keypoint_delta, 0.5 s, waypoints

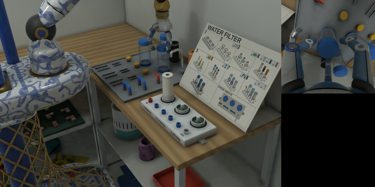R 67 651 1477, -1 100 0, -46 -1 89, 69, tips 0 -43 147, 36 21 147, -37 21 147. Base. Camera 782, -3 52 85, 100 6 0

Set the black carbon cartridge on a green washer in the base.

R506459509497501507504501490t500505500i495497500m503498500
